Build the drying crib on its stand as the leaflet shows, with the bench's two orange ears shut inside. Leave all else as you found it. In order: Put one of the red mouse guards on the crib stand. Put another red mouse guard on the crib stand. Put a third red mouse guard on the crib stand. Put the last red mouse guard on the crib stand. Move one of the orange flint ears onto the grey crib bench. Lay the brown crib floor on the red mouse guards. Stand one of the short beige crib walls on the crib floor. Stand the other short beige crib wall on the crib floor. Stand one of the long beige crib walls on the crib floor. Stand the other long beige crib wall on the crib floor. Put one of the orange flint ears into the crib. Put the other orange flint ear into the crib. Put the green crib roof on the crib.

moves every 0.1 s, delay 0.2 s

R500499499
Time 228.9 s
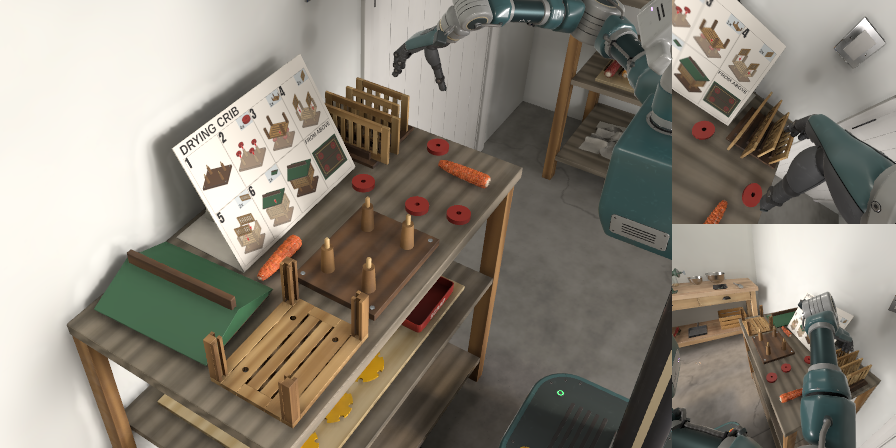C543 R547754643499600500417499556096t515488623i521606624m504606625r487607622l472604602e644726656

hold
Ri501500500r500489501l500498501
R501500498i502500500m501500500r500458494l502476507
Rm502500500r502436467l506446496
Rm502500500r503448447l507438468
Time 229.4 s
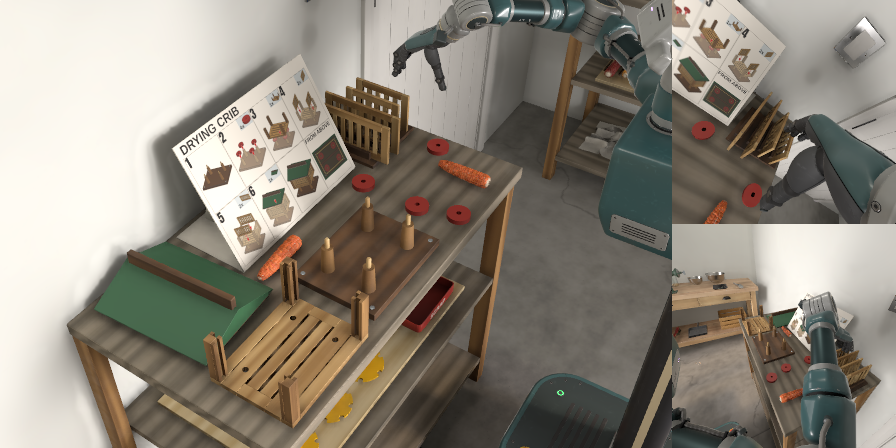C543 R547754643499600500417500556096t515488623i522605624m504606625r487591622l472598605e644726656

Ri501500500r502476456l504462454
Rl502488462
Rl500500484
Rr500501495l501500494
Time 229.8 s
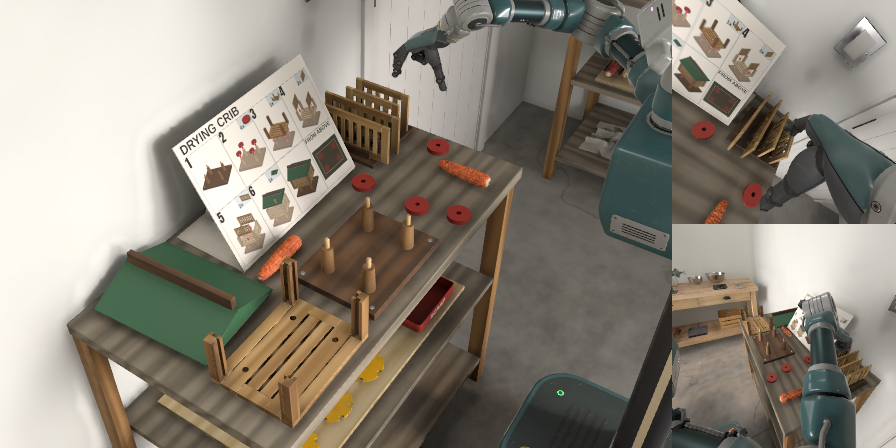C543 R547754643499600500417500556096t515488623i524605624m506606625r490540571l478539565e644726656

Rr500500498 B499504500
Rr500500498 B498516499
Rr500500498 B496532497
Rr500500498 B495547496
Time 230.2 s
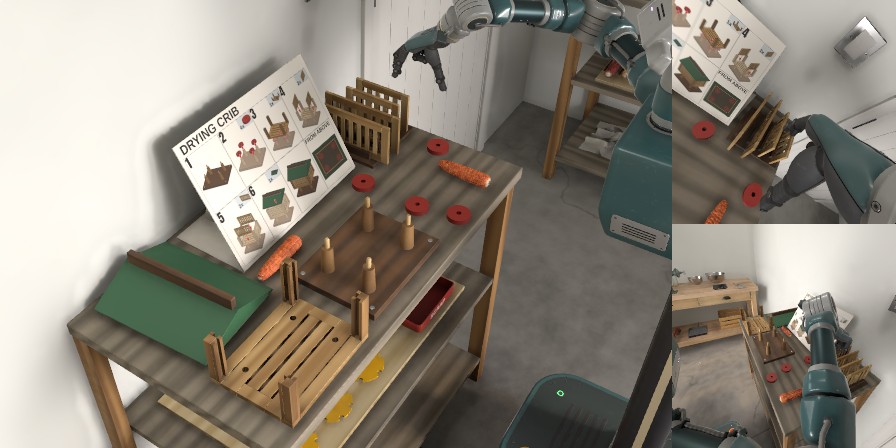C543 R546754642499600499417500556096t515488623i524605624m506606625r490540568l479539559e643726654

B493557496
B492562496
B492561495
B493555496
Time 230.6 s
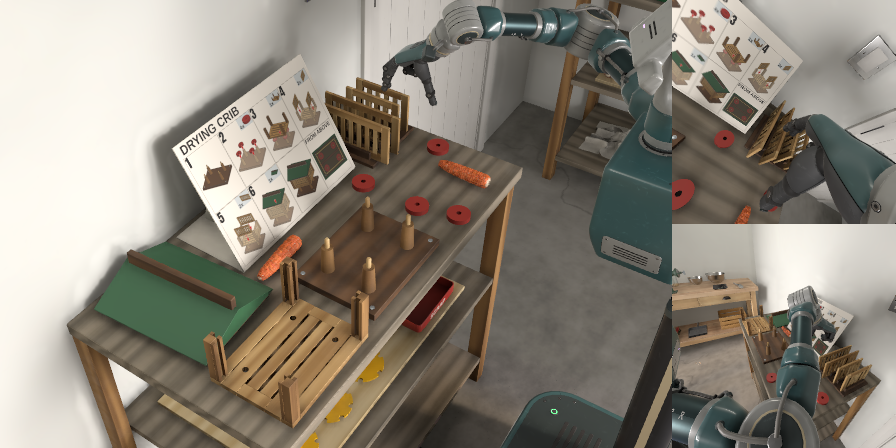C543 R537754623499600500417499556096t515488623i524605624m506606625r490540566l479539559e635726635

B495545496
B496531498
B498515499
hold
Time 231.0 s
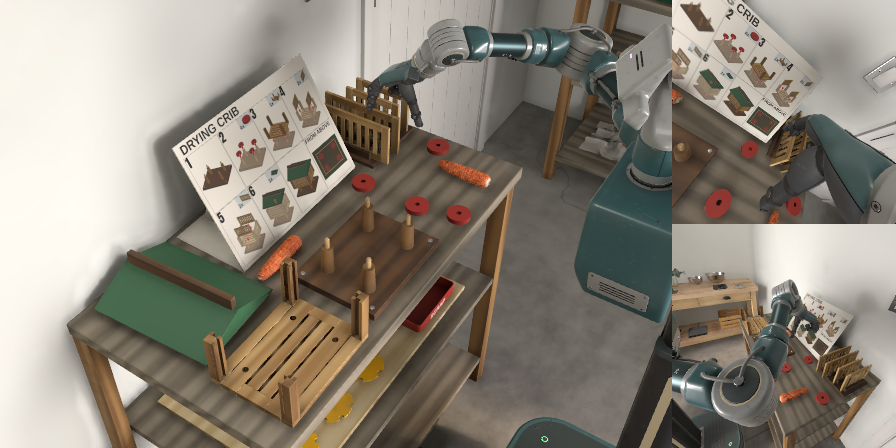C543 R530754607499600500418500557096t515488623i524605624m506606625r490540566l479539559e628726618

hold
hold
hold
hold
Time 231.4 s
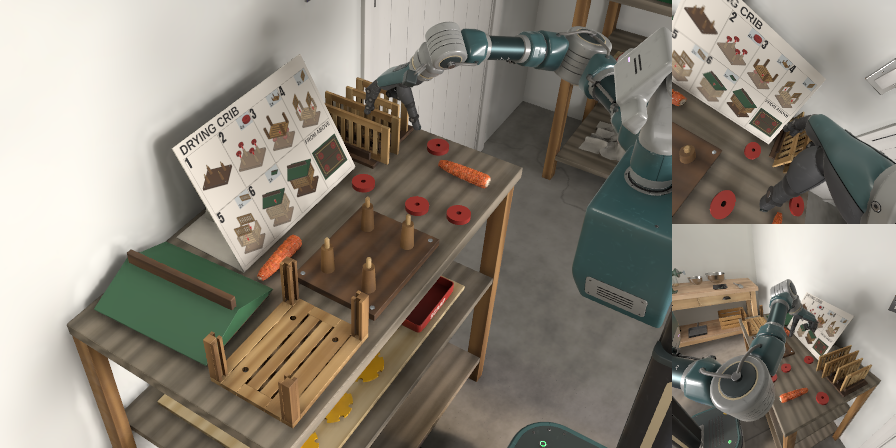C543 R530754608499600500418500558096t515488623i524605624m506606625r490540566l479539559e628726618

hold
hold
hold
hold
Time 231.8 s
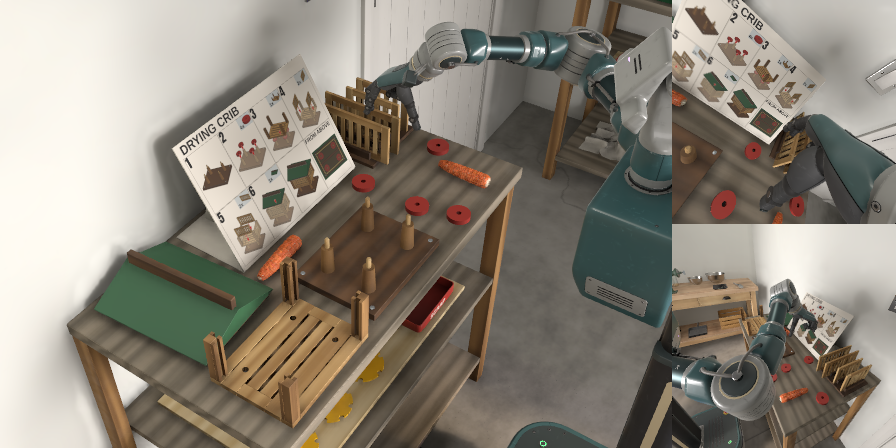C543 R530754607499600500418499557096t515488623i524605624m506606625r490540566l479539559e627726618

R500500498
R500500495498501501500
R500501492494501502500
R500502489490502503500e504502501
R499503486486504503500e507501502
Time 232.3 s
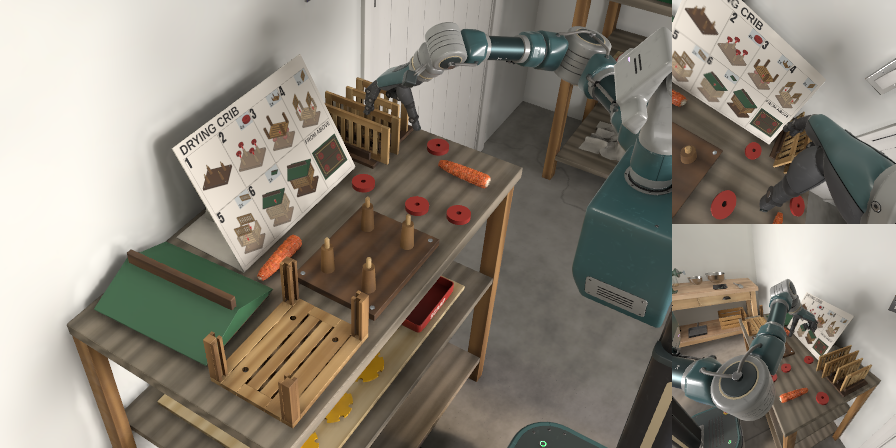C543 R530754606498600498419500558096t515488623i524605624m506606625r490540566l479539559e628727618

R499503482483505504500
R499503478479506505500
R499502475474508506500e510505503
R499498473470510505500e512501503
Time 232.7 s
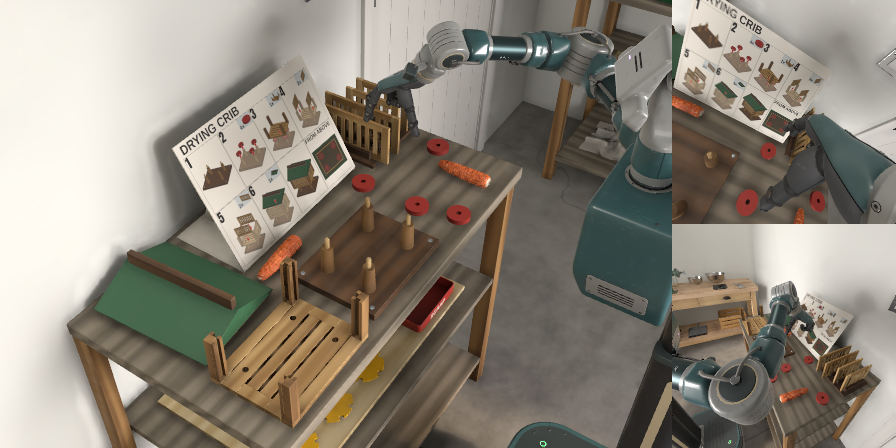C543 R529755600493597478421508561096t515488623i524605624m506606625r490540566l479539559e630728618

R500493472466512505500e513501503
R500489471463514504500e514505503
R500484472459516503500e516505503
R499478475455518501500e515507502
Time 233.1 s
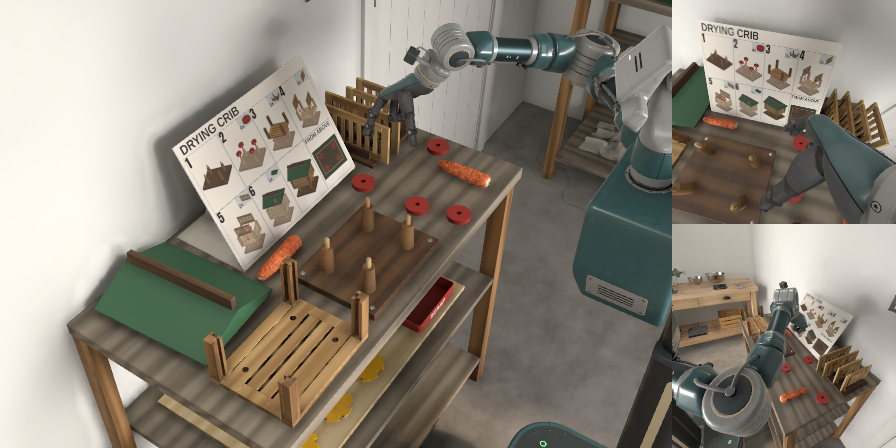C543 R528754588480579442429529564096t515488623i524605624m506606625r490540566l479539559e635729619

R499474480451520499500e517507502
R499469486448521497500e519507502
R499465494446522495500e521505502
R499463503443523493500e520507501
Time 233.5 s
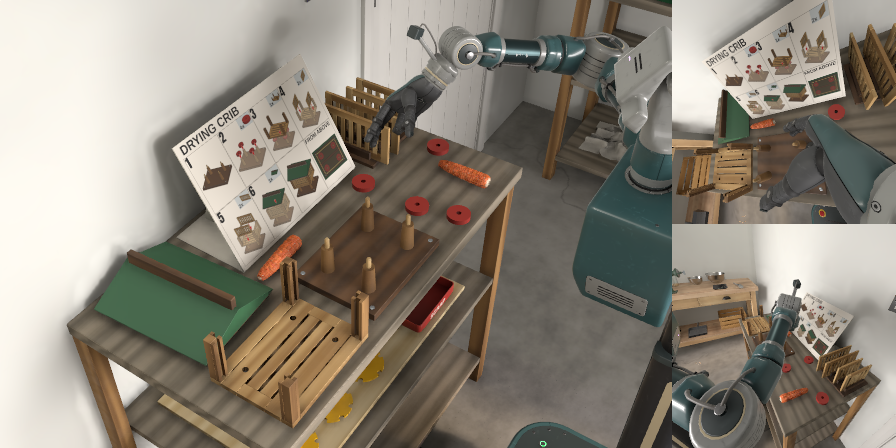C543 R526743578459530414444566550096t515488623i524605624m506606625r490540566l479539559e642731620

R499462513440524491500e522505501
R499465523437523489500e521507500
R500469534435523488500e521507499
R502475542433522487500e523504499
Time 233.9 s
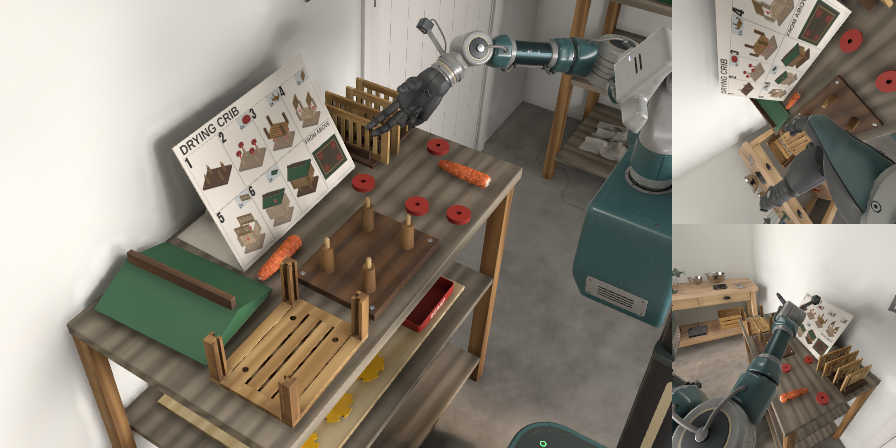C543 R525726582432470433460592499096t515488623i524605624m506606625r490540566l479539559e650733620

R505485548431522486500e522505498
R507494553430521486500e523505498
R510502556430520487500e522504497
R513514555430519488500e522503497
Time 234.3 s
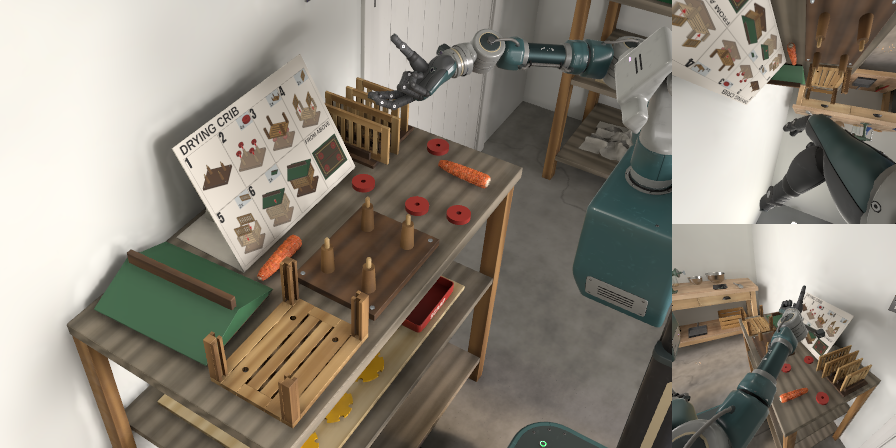C543 R526716606413452509461556426096t515488623i524605624m506606625r490540566l479539559e659734619

R517521552431519489500
R520530547432520490500
R523534541433520491500
R526539534435520492500
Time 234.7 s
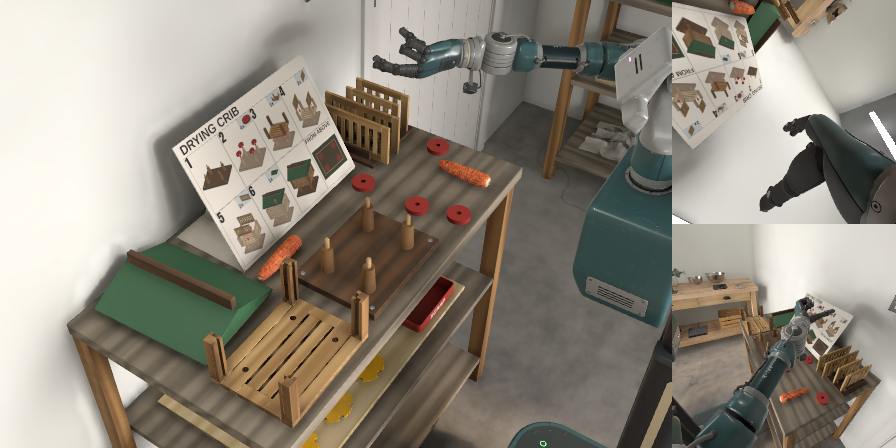C543 R532724627417493555445491417096t515488623i524605624m506606625r490540566l479539559e667735618

R528540528438520493500e520497495
R529543522443522493500e518496495
R530545519450524490500
R529547514460523487500
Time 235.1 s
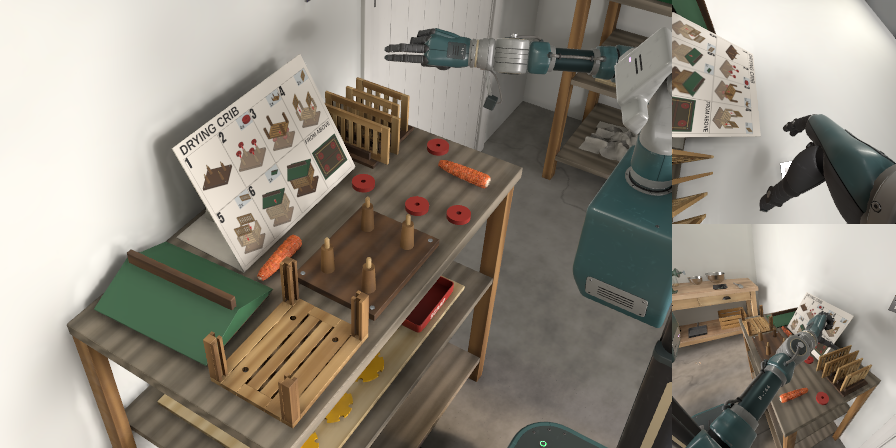C543 R543743641436553555425442468096t515488623i524605624m506606625r490540566l479539559e675735616

R529544510470521484500
R528540505476518483500
R528535500480516483500
R528531497482513484500
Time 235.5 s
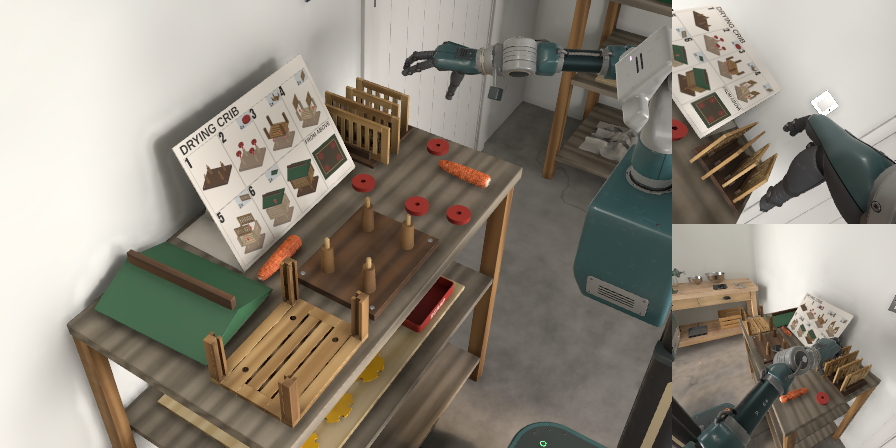C543 R556763646462586533415454523096t515488623i524605624m506606625r490540566l479539559e677734615

R526527493484511485500e502497500
R524523492486510487500e501496500
R520518492488508489500e501497500
R517514492490506491500e500498500
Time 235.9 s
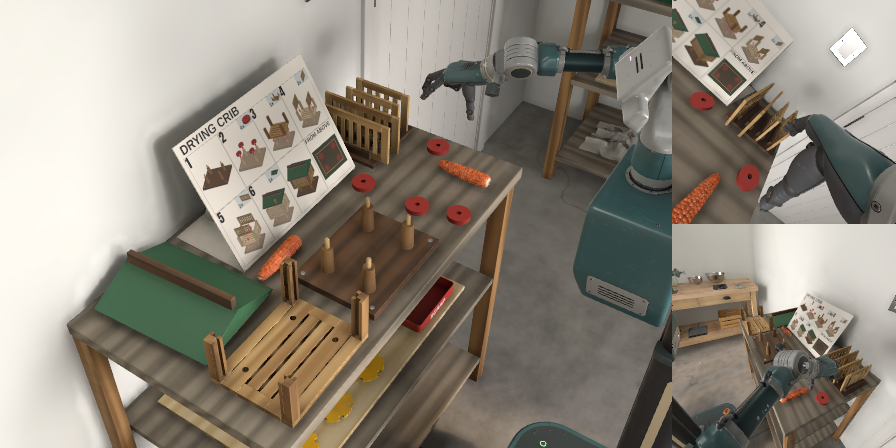C543 R568776644486598514414481547096t515488623i524605624m506606625r490540566l479539559e678733615

R513510493492505492500
R510506494495503494500
R505503496497502497500
hold
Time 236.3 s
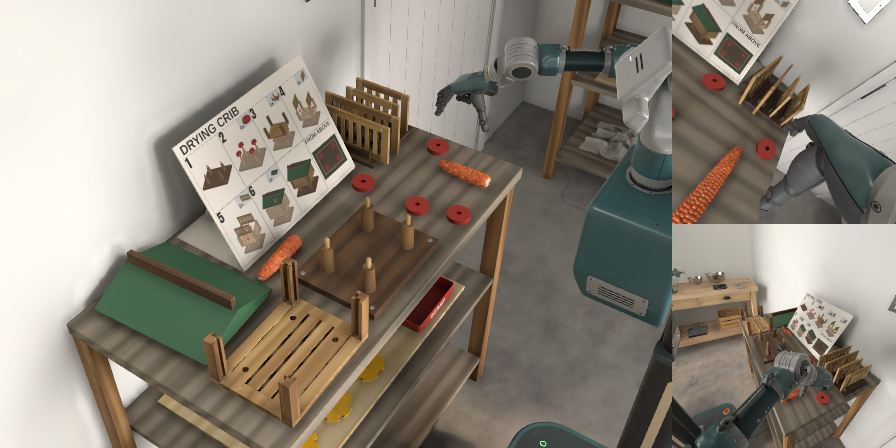C543 R575781641498600502417498556096t515488623i524605624m506606625r490540566l479539559e678732615

R501500498
hold
hold
hold
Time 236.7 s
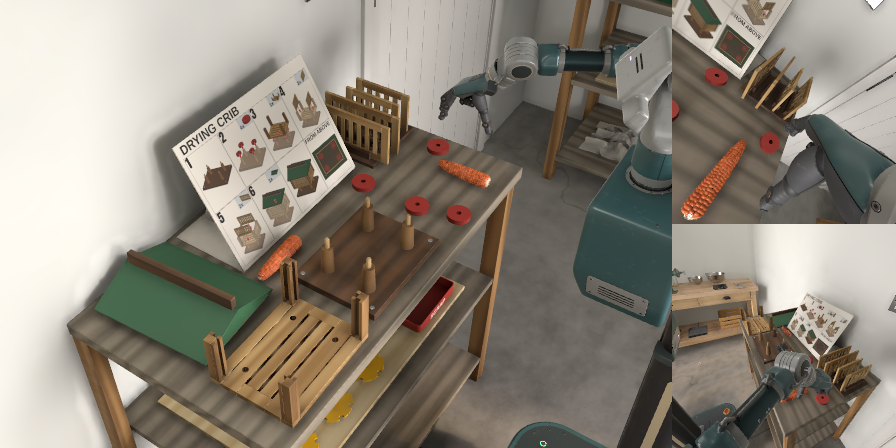C543 R576782640500600500418500557096t515488623i524605624m506606625r490540566l479539559e678732615

hold
hold
R500498498
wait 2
R500499498
hold
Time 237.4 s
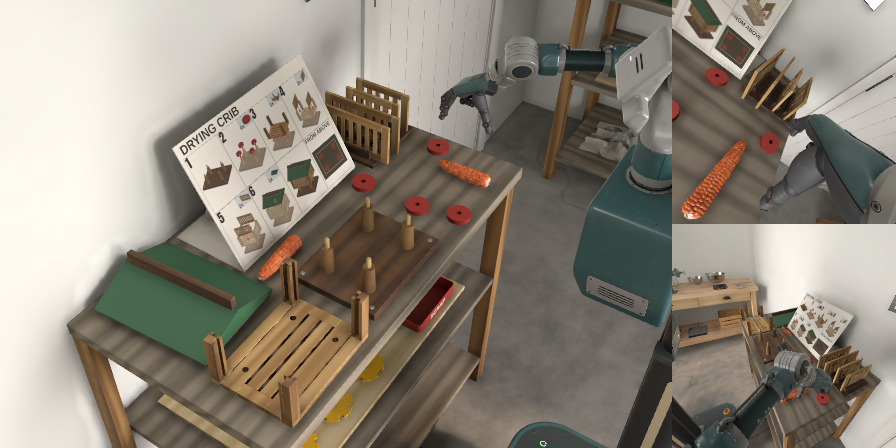C543 R576782640500600500418500557096t515488623i524605624m506606625r490540566l479539559e678732615

hold
R495502503t500505501i500491501m500494500
R487505508t500511501i500486501m500489500
R475510515t500511501i500486500m500488500
R467513520t500513500i500490500m500488500
R470519518t500505500i500495500m500495500
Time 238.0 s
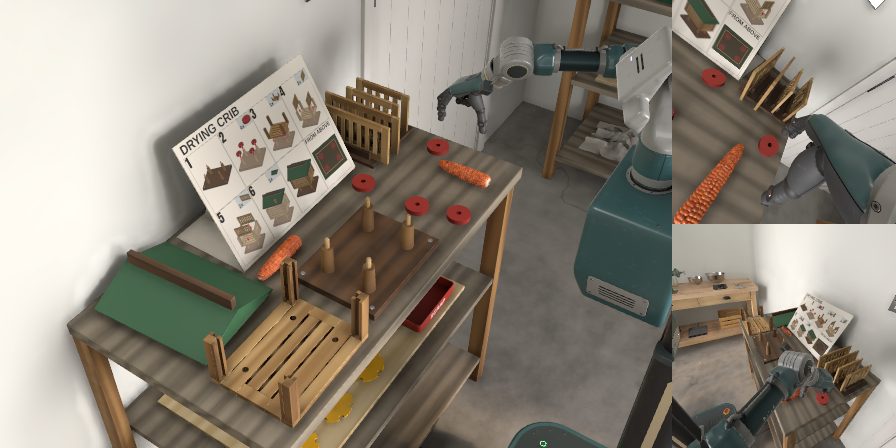C543 R571784644500600500418500557082t515497624i524592625m506596625r490540566l479539559e673734616

R479523513501500500500t500506500m500495500
R490521506i500498500m500499500
R497515501t500509500i500496500m500496500r500501498l500501499
R500507499t500501500i500499500m500499500r500501500l500500501
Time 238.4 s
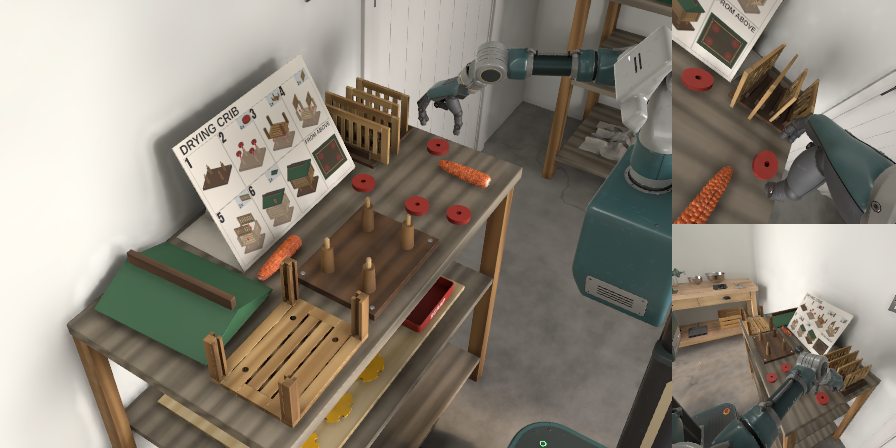C543 R561792650500600500418500557068t515505624i524587625m506589625r490540566l479539559e662738619

R501502498i500501500m500498500l500500501
Rr500500501
Rt500499500i500502500
R500499499
